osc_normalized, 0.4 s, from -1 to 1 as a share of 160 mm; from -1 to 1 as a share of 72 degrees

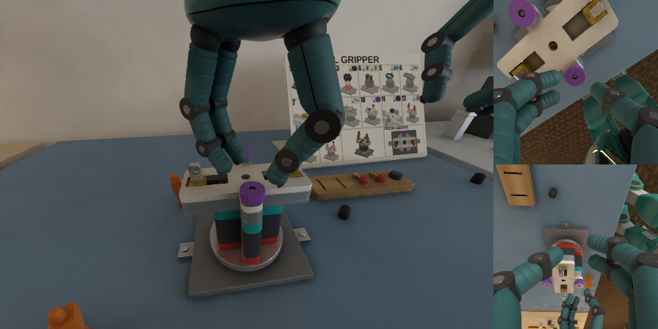R 344 -250 223, 0 31 -95, -100 -8 -2, 24, tips 0 -21 145, 12 20 147, -12 20 147. L 328 -41 175, 0 0 -100, -66 -75 0, 30, tips 0 24 145, 12 -23 146, -12 -24 146. Base. Head -9 30. Camera 197 -15 249, 85 -14 -51, -16 -99 0

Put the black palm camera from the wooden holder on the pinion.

[0.225, -0.262, -0.221, -0.065, -0.033, 0.119, 0.36, 0.000, -0.049, 0.000, 0.000, 0.049, 0.000, 0.000, 0.055, 0.001, 0.005, 0.132, 0.089, -0.025, 0.003, 0.156, 0.51, 0.000, 0.000, 0.000, 0.000, 0.000, 0.000, 0.000, 0.000, 0.000, 0.000, 0.000, 0.000, 0.000, 0.000]
